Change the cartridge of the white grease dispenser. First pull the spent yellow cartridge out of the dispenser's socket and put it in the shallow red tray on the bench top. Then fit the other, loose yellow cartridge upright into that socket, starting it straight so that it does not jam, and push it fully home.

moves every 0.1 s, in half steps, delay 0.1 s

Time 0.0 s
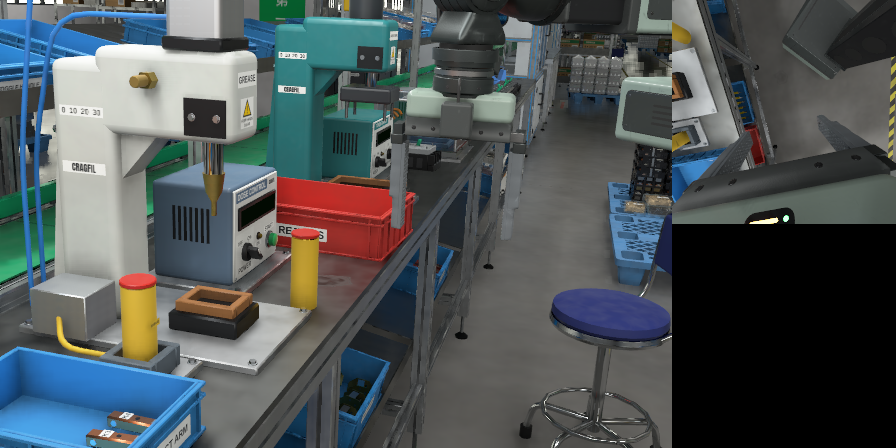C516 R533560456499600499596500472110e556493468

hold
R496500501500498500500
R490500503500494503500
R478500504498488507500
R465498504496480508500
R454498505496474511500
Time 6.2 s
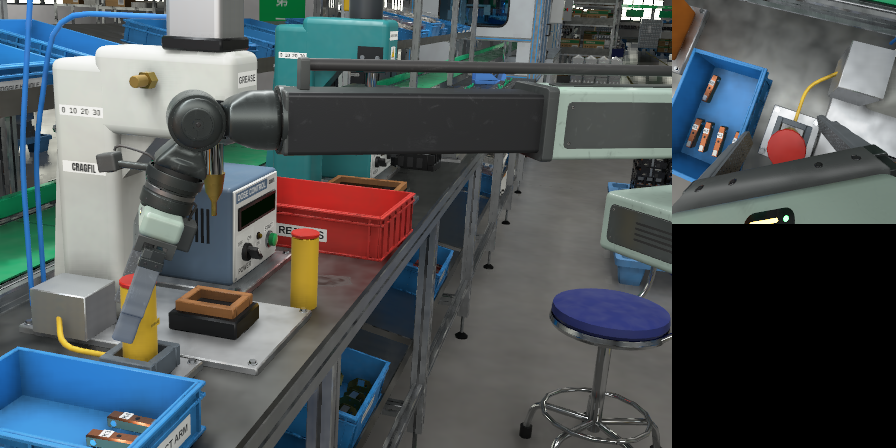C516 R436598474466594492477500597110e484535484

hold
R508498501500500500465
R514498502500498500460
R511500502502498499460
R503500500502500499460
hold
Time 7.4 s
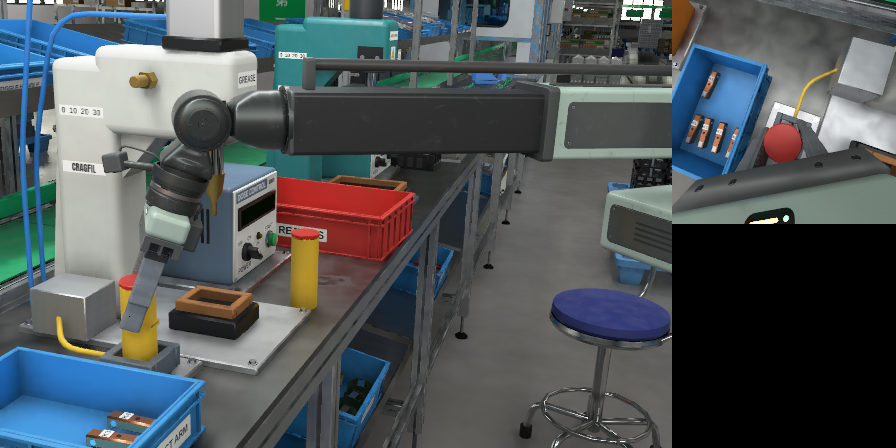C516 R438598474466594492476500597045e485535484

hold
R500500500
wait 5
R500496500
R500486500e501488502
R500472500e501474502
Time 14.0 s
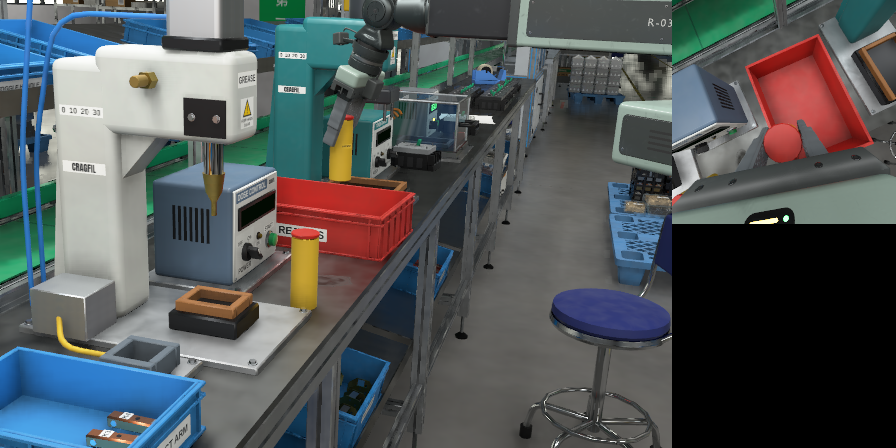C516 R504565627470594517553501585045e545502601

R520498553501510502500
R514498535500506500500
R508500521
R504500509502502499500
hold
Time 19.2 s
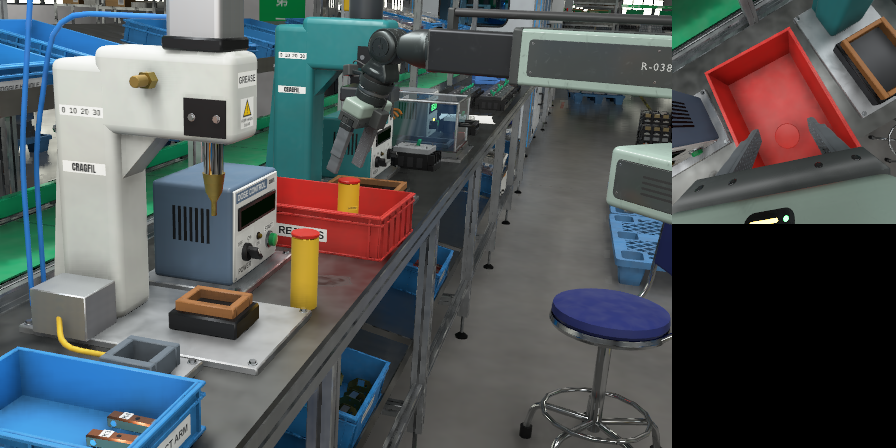C516 R509581641471594521559500581079e548518611

R500500473500496500513
R497500450499494498500
R497502430499492498522
R495502409498488497500
R491502397498484497500
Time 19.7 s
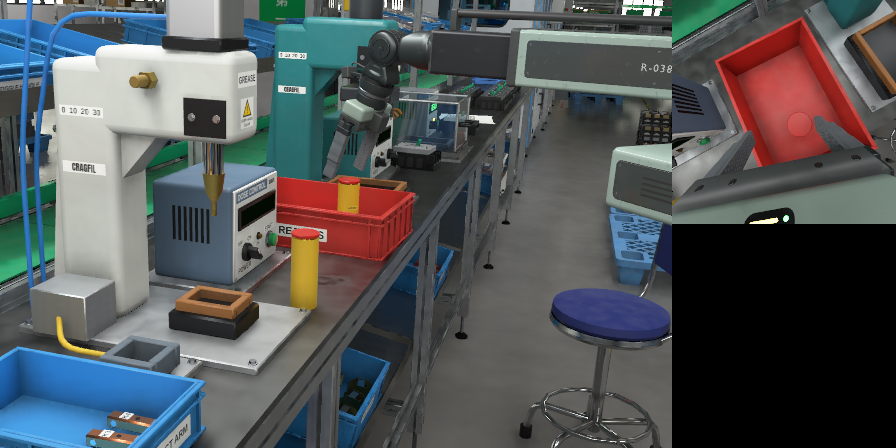C516 R508581631471594519556500583101e548518603

R487502392499484498500
R484500392499484498500
R481500394499482498500
R477500395499482498500
R474500395498482501500
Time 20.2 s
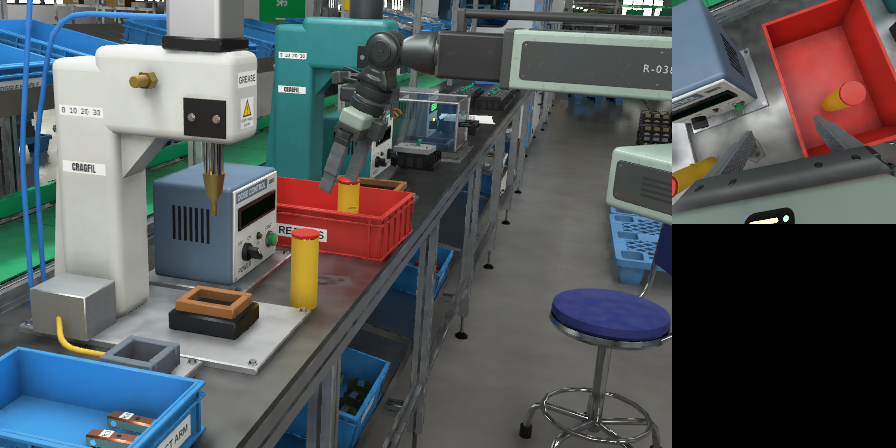C516 R504582603471594515543499590101e547518581

R472498396498482501500
R472498396498482501500
R471498394498480501500
R474498395498480501500
R474498395498482501500
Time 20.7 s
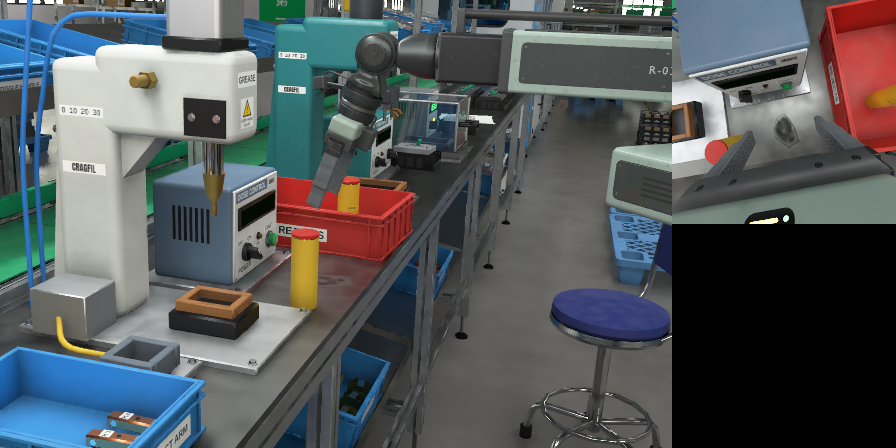C516 R497582574468594509527500596101e542518561

R474498402498484501500
R475498414500484503500
R480498427500486503500
R485498444498490501500
R490500463498494501500
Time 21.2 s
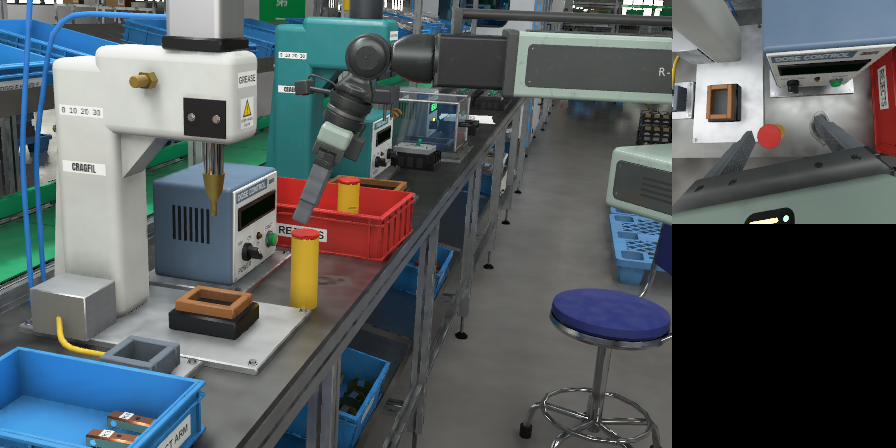C516 R490581550466594505513499599101e538518543

R493500478500496500500
R497500490
hold
hold
hold
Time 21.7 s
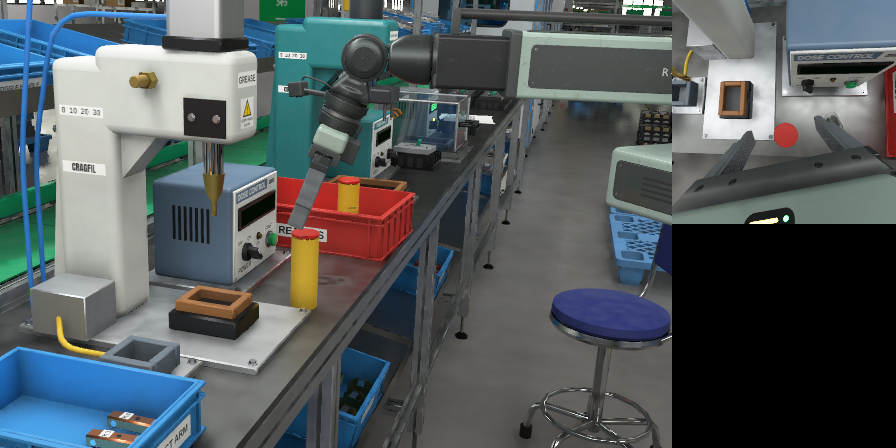C516 R489581544465594504509499600101e537518538

hold
R500504500
R500516500e501516502
R500532500e501532502
R500548500e497542502
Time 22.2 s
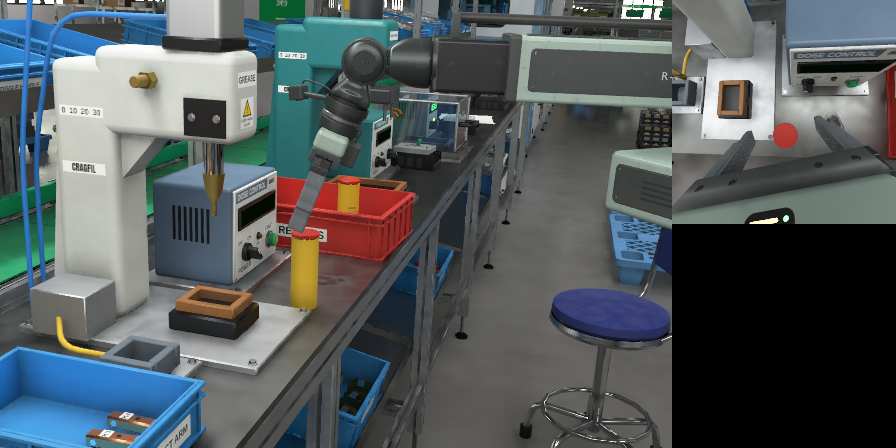C516 R489584544465594504509500600101e537520538

R500556500e492546503
R500558500e492546503
R500556500500500503500e497544502
R500552500e501544502
R500542500e508544501
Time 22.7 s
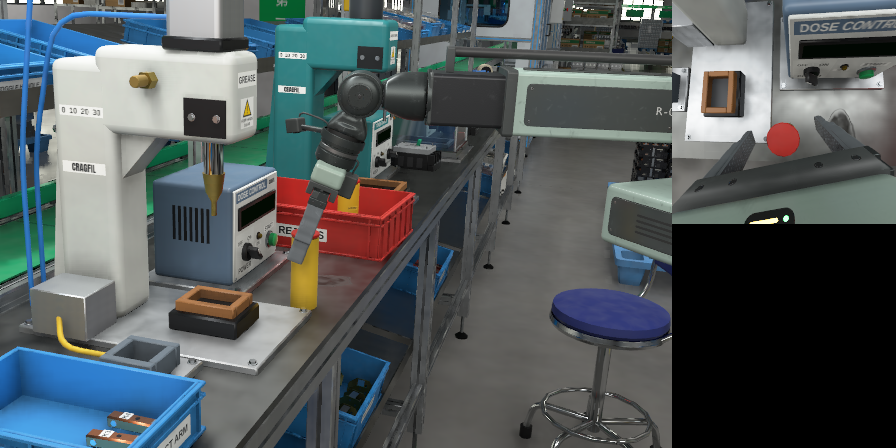C516 R489596544467594503509500600101e536532539

R500524500e507528500
hold
hold
R502498499500500500474
R500500497500500500460
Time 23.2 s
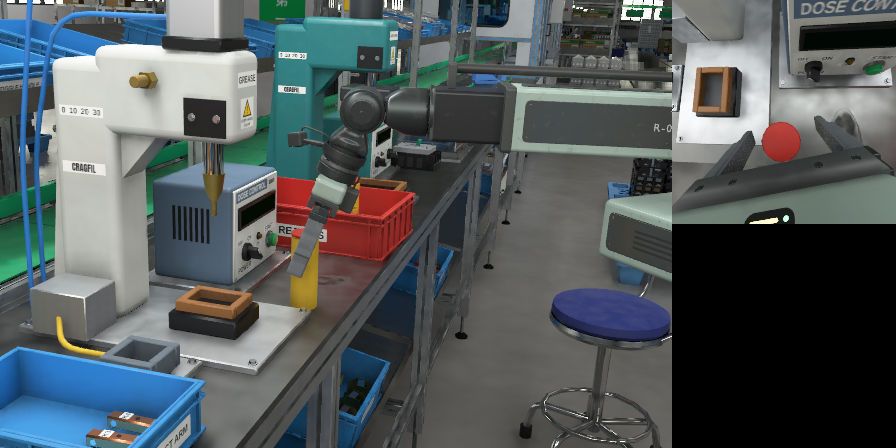C516 R489601544465594503509500600101e537538539

R499500498500500500460
R499500498500500500460
R500500500
R500500500500500500460
R500500500500500500460
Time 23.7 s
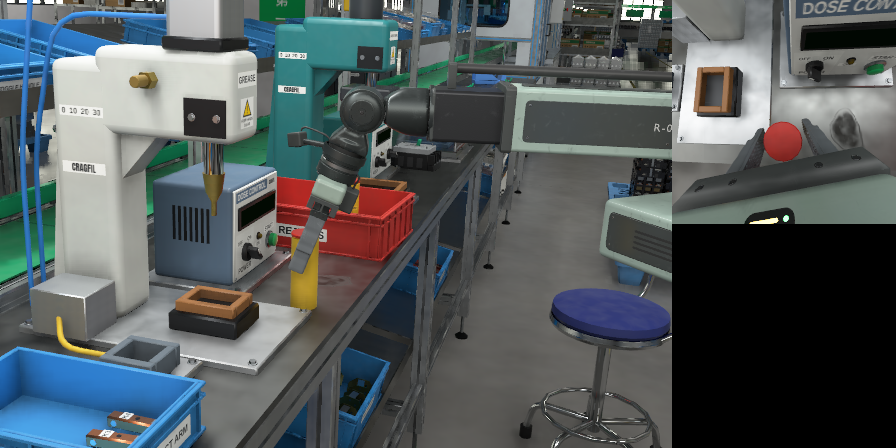C516 R489601544465594503509500600061e537538538

R500500500500500500460
R500500500500500500460
R500500500500500500490
R500500500500500500490
R500500500500500500490
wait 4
R500496500
R500484500e498484501
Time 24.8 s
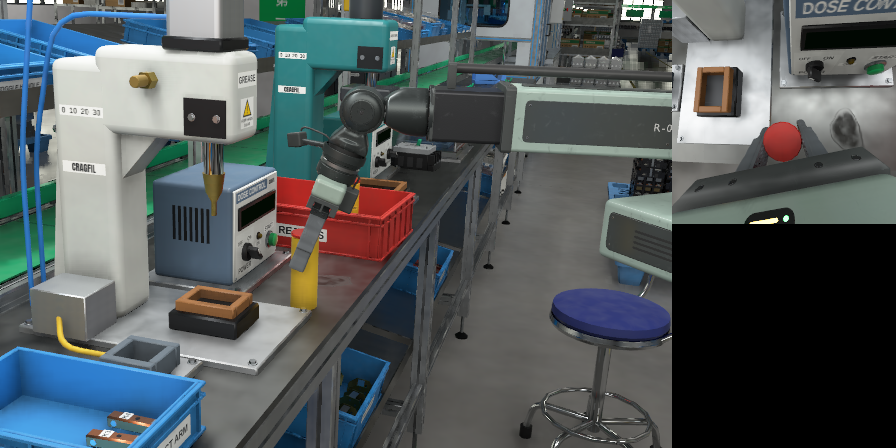C516 R489601544465594503509500600045e537538538

R500466500e500468500
R501452502e503458500
R501440502e510454500
R500442500e507454500
R500442500e504456499
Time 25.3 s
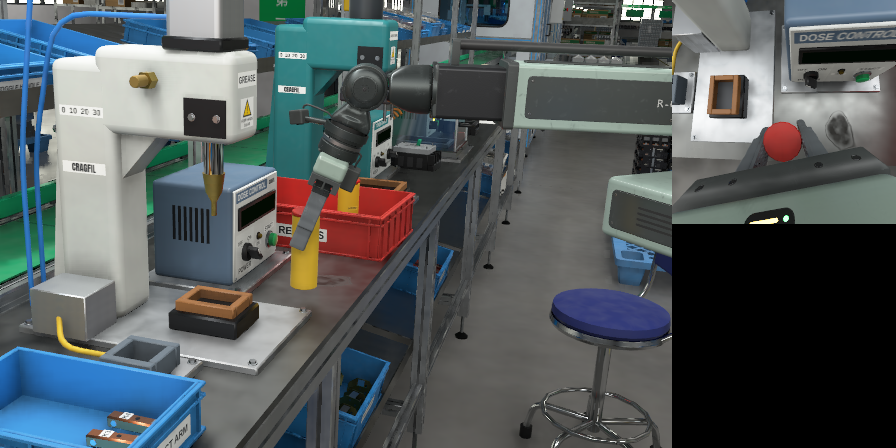C516 R489591544464593503509500600045e537529538

R500446500e500456500
R500452500e496456501
R500466500e491464502
R500484500
hold
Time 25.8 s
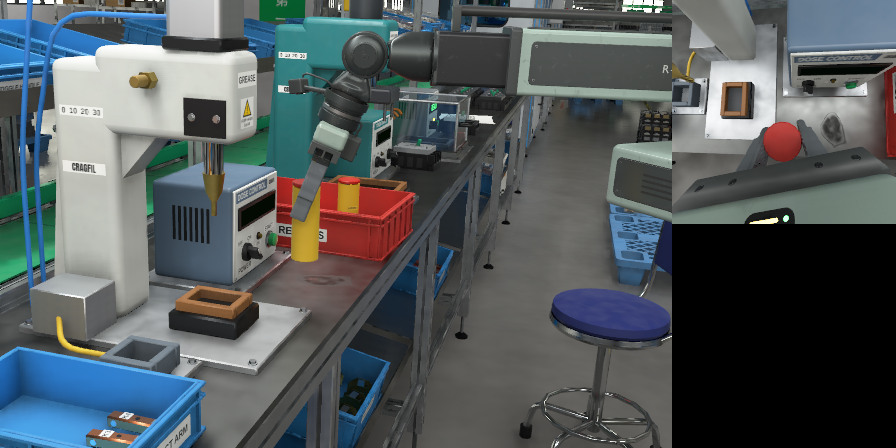C516 R488580544465594503509500600045e537517538

hold
hold
R486498505
R472498506
R470500490499498498500
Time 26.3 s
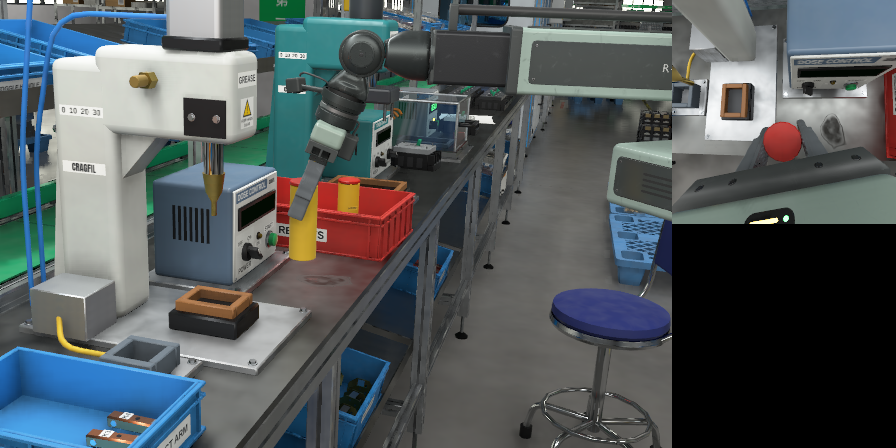C516 R487580544465594503509500600045e536517539

R480502467500494497500
R505502436500490497500
R529502411500486497500
R531502397500482497500
R517502390498482497500
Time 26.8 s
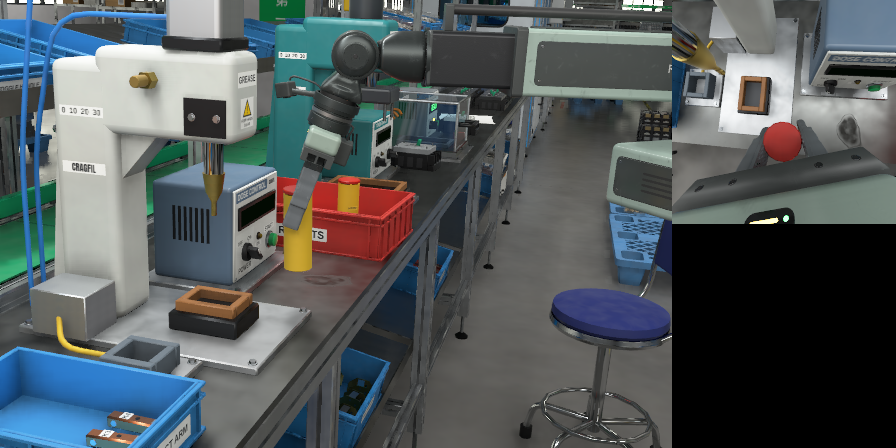C516 R487580529467595501501499600045e533517530

R502502389498482497500
R495500389499482498500
R487500390500482500500
R481500392500482500500
R474500392498482501500
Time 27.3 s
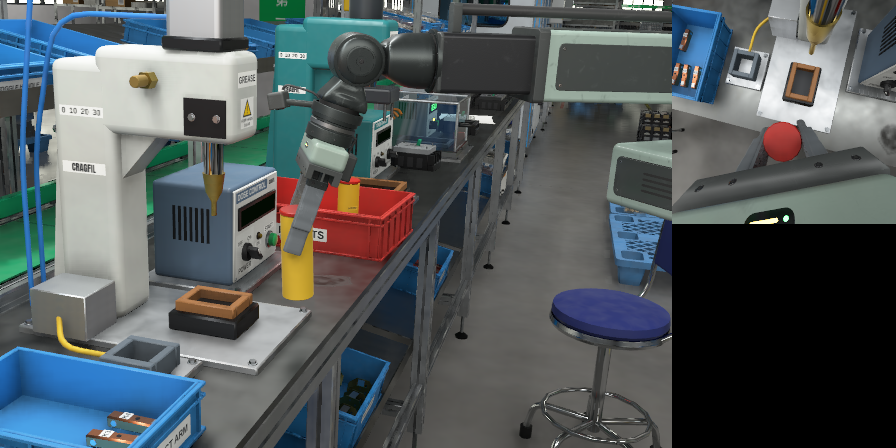C516 R486581500470595496484499599045e532517508

R465498394498484501500
R456498401498486501500
R443498408498490501500
R423498428497494502500
R407498452498496504500
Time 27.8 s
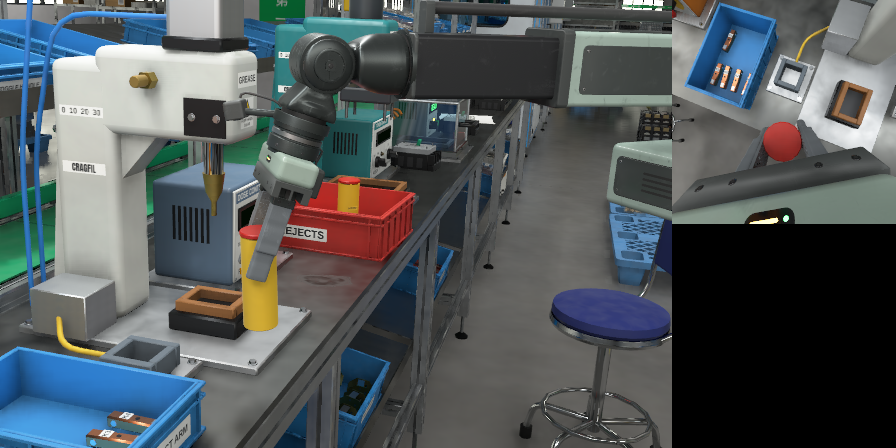C516 R474581473470595492472500596045e520517486

R397496482498500504500
R395496506498504504500
R406496521498506504500
R421498524500506503500
R437498522500506503500
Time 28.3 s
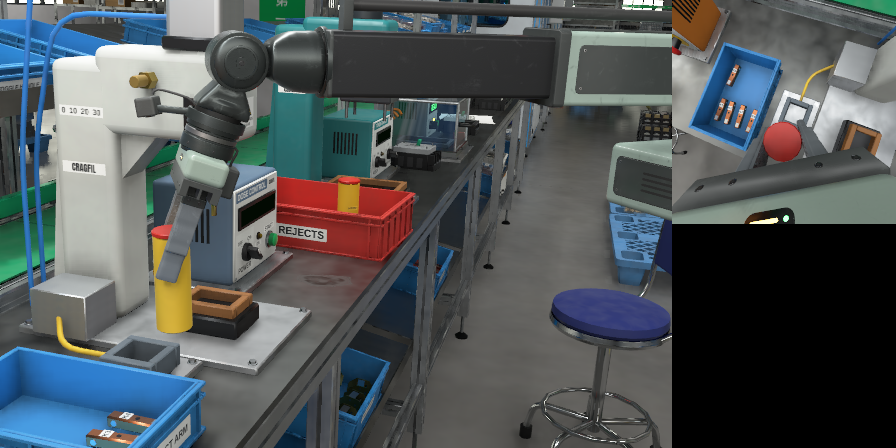C516 R448580471468594491474500597045e496517482

R452498519
R468498511
R482500506501502502500
R492500503
hold
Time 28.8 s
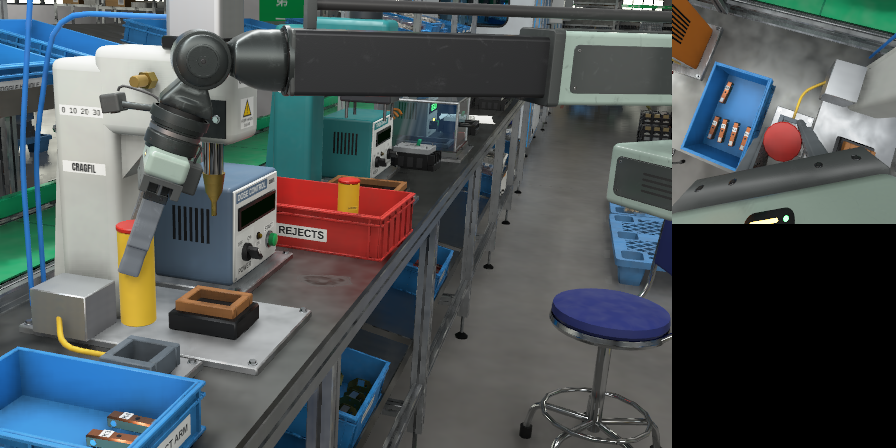C516 R438580475466594492477500597045e485517485

R500498500
hold
R500500500
R500510500e498510501
R500524500e501526502
R500536500e501536502
R501534502e501536502
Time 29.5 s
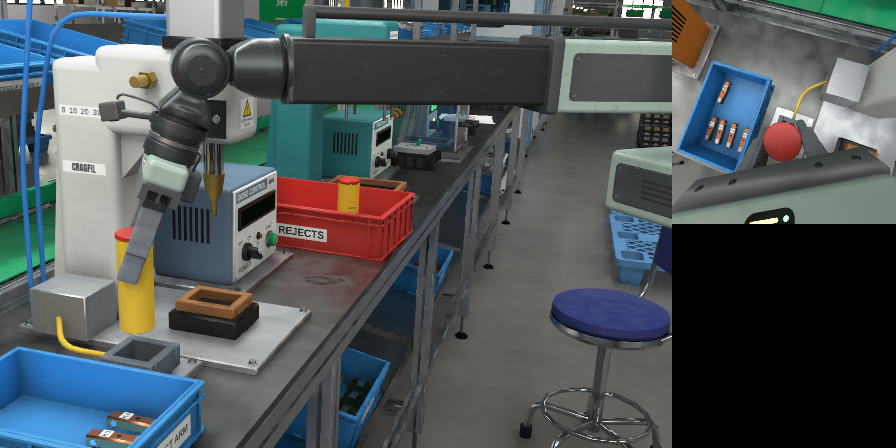C516 R437583475466594492477500597045e485520485

R501522502e501524502
hold
hold
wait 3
R502502499
hold
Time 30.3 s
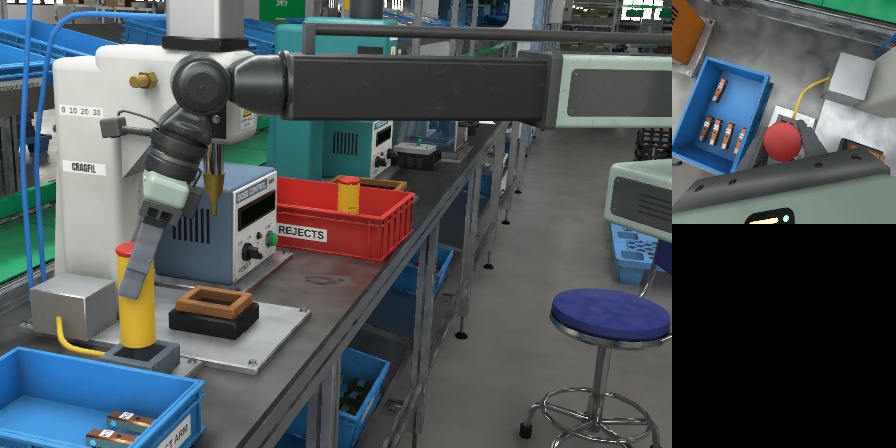C516 R437587475466594492477500597045e485524485

R500504500
R500504500
R500506500
R500506500
R500508500
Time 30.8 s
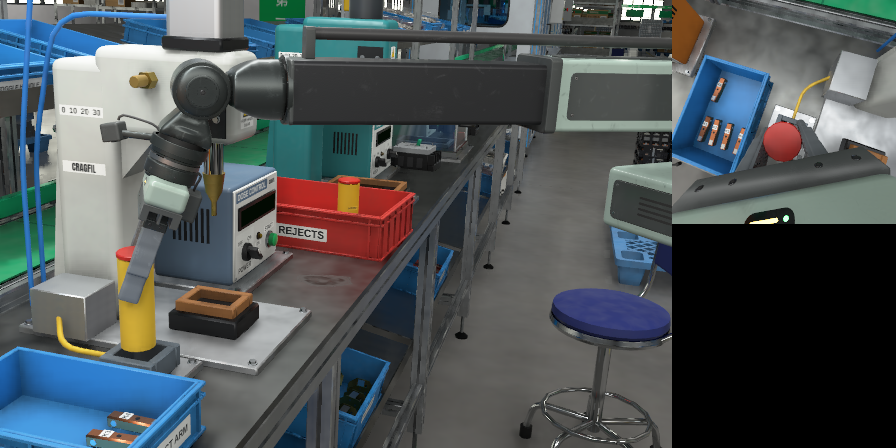C516 R438589475466594492477500597045e485526485

R500508500
R500508500
R501508502
R501510502
R500510500
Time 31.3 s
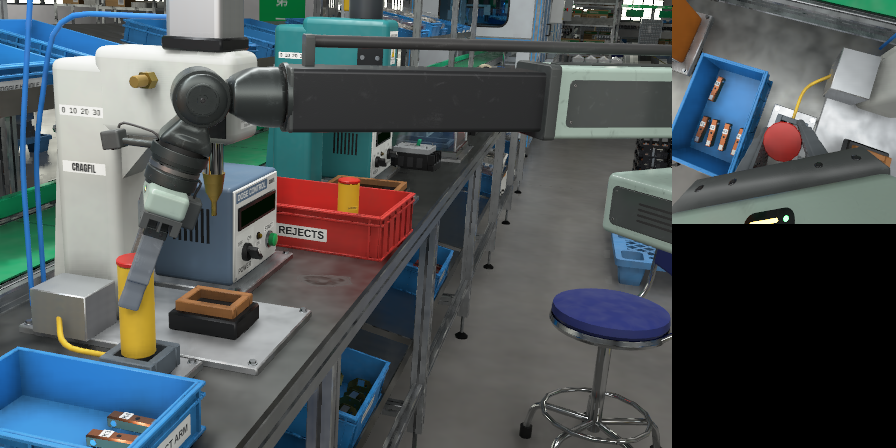C516 R438591475466594492477500597045e485528485

R500510500
R500510500
R500510500
R500510500
R502508499
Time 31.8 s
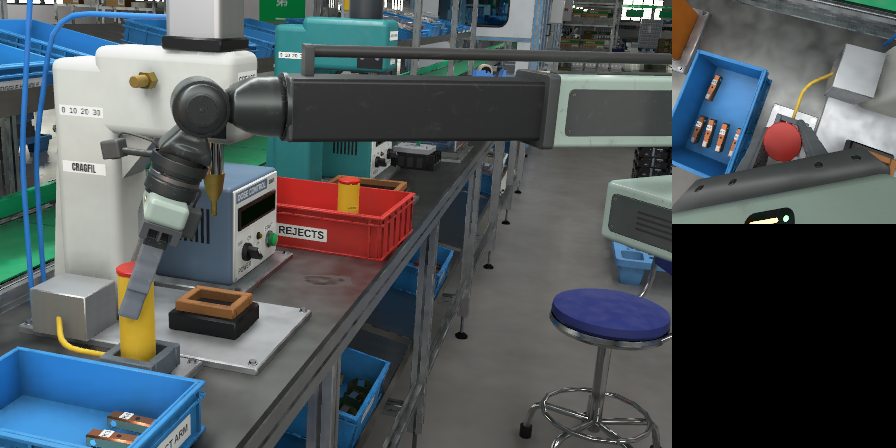C516 R437594475466594492477500597045e485531485

R502508499
R501508502
R501508502
R500506500
R500506500
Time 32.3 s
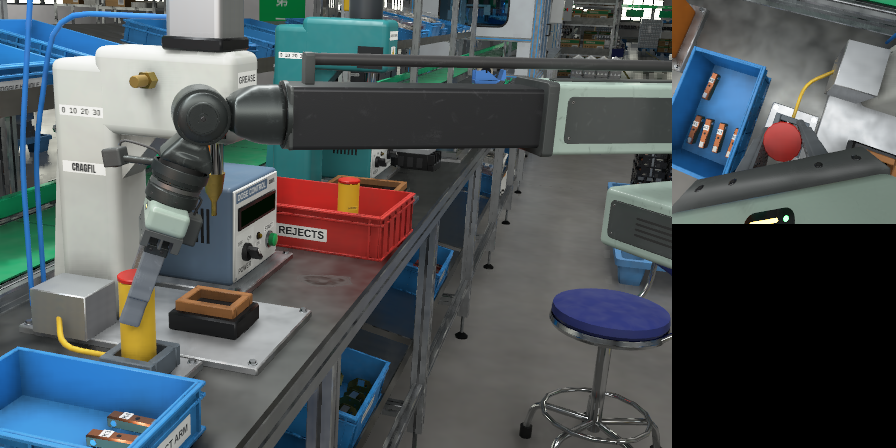C516 R438596475466594492477500597045e485533485

R500506500
R500504500
R500502500
R500502500
hold
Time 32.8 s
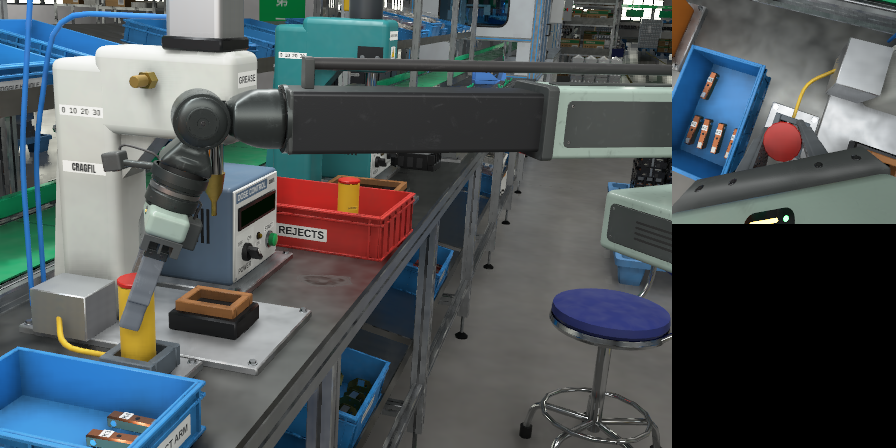C516 R437598475466594492477500597045e485535485

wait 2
R500502500
R500504500
hold
R500504500
hold
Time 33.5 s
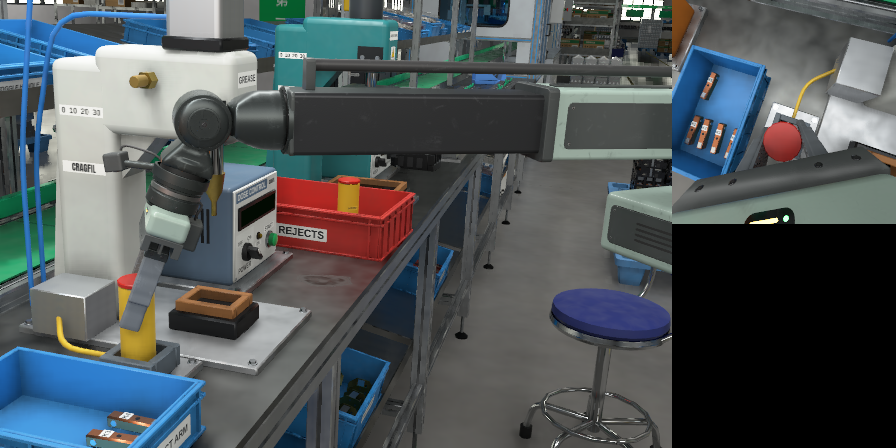C516 R437598475466594492477500597045e485535485

hold
R499500498500500500500
hold
hold
hold
R500500500
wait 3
R500500500500500500540
R500500500500500500540
R500500500500500500540
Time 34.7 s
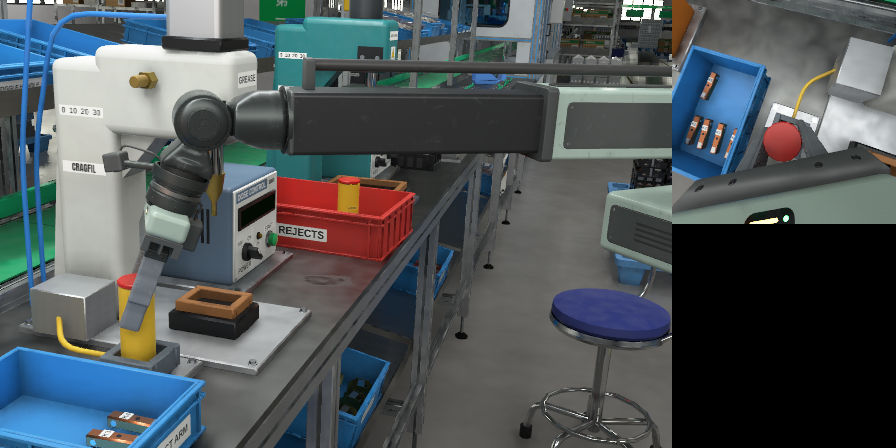C516 R437598475466594492477500597045e485535485

R500500500500500500540
R500500500500500500519
hold
hold
hold
hold
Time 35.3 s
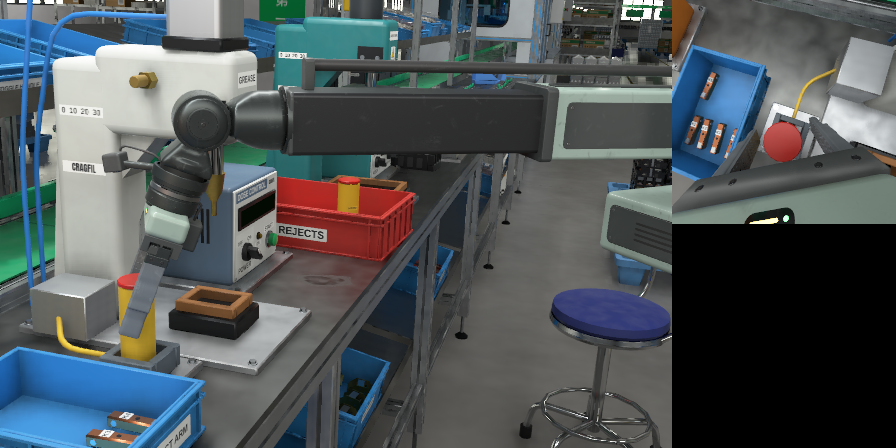C516 R437598475466594492477500597085e485535485

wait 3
R500498500
R500492500e500492500
R500478500e500480500
R500464500e500464500
R500452500e503458500
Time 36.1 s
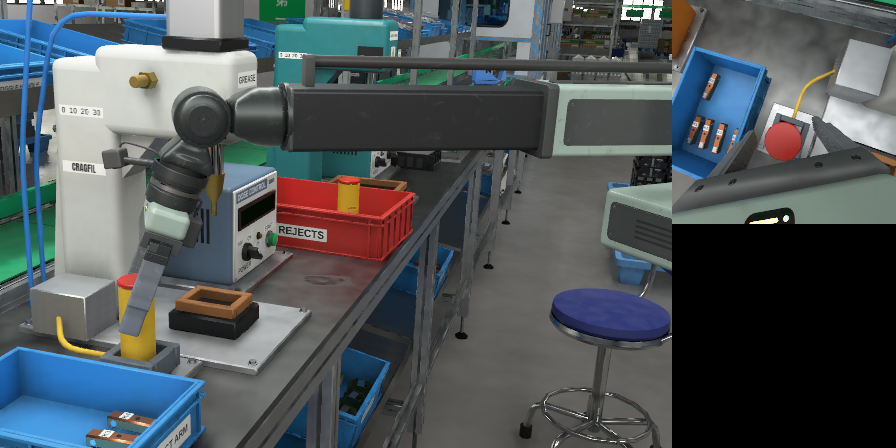C516 R437596475466594492477500597093e485533485

R500442500e508456501
R500440500e510456503
R500444500e503456500
R500446500e500456500
R500446500e500456500
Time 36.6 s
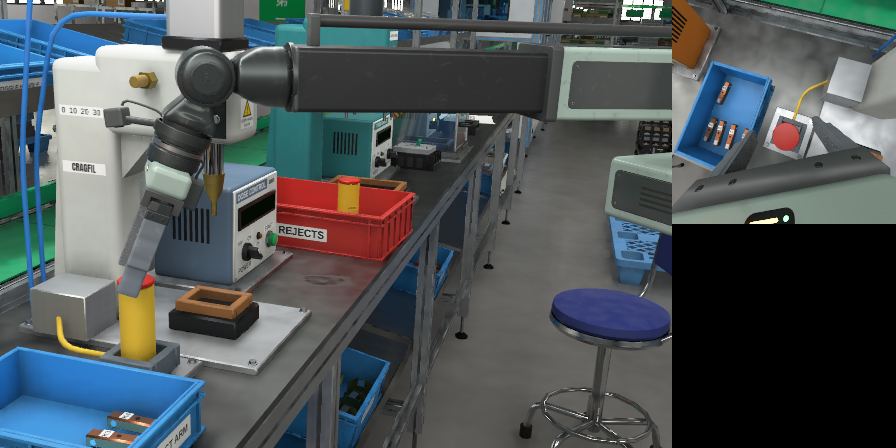C516 R437583475464593491477500597093e486521485

R500444500e500456500
R500444500e503456500
R500446500e500456500
R500448500e499456498
R500454500e493456498
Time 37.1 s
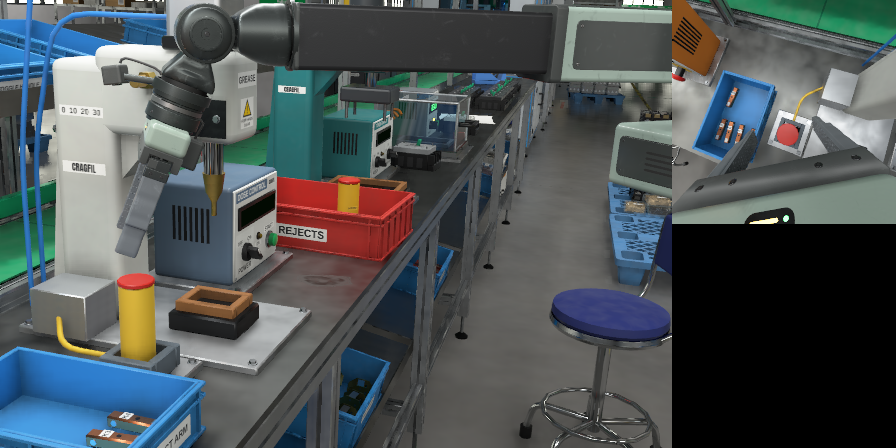C516 R437571475464593491477500597093e486508485

R500466500e493464498
hold
hold
hold
hold
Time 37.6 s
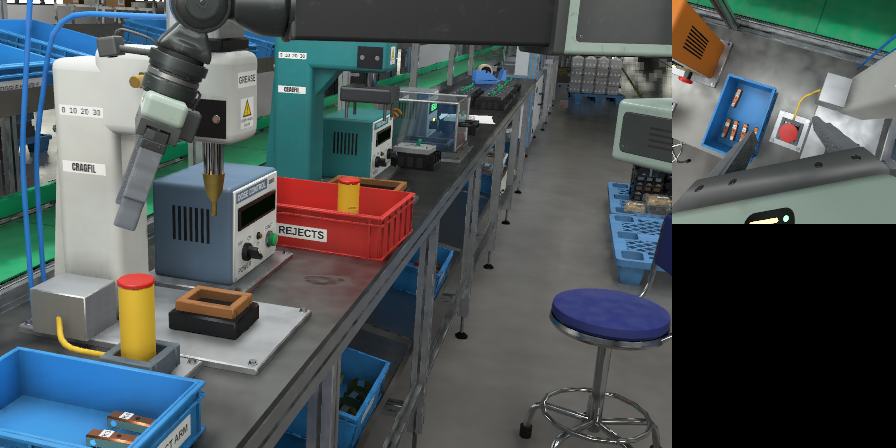C516 R437564475466594492477500597093e485501485

hold
hold
hold
hold
hold
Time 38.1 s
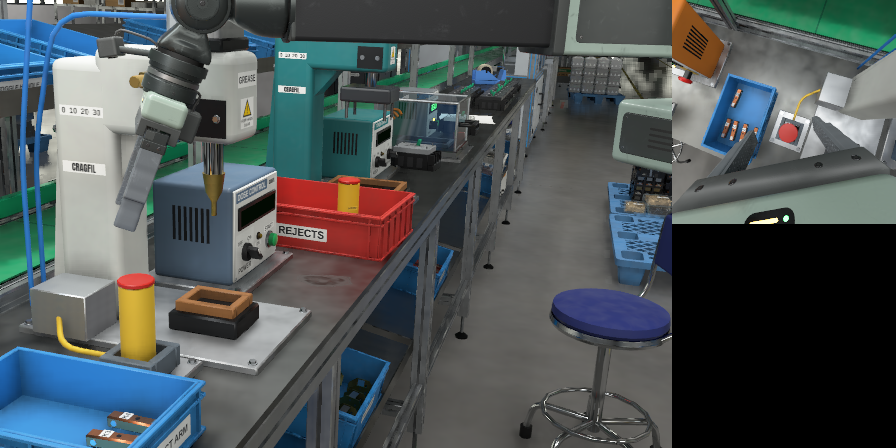C516 R437564475466594492477500597093e485501485

hold
hold
hold
hold
hold
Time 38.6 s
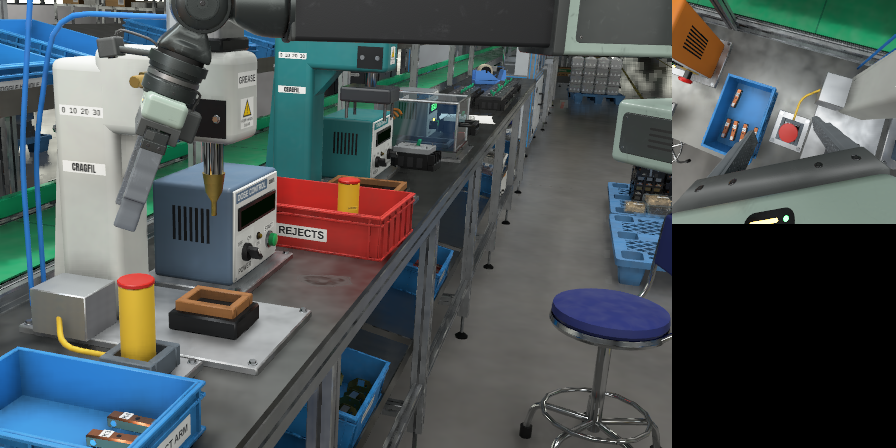C516 R437564475466594492477500597093e485501485

done
